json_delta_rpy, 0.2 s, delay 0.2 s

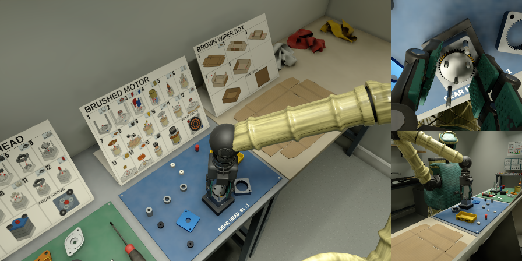R 534 -126 79, 1 0 -100, -45 -89 -1, 44. Camera 113 147 890, 61 -28 -74, -40 -92 1

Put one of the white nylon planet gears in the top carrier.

{"arm": {"position": {"x": 0.1, "y": 0.6, "z": 19.9}}}
